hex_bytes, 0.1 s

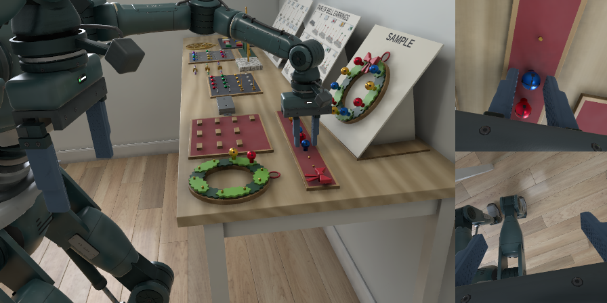R -178 208 404, 0 100 0, -11 0 -99, 110. L 162 418 903, 1 100 1, -100 1 -4, 31. Base. Camera 1253, -3 43 90, 100 7 0

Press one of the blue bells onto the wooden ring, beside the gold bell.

800800800800800800000800800800800800800B89800800800
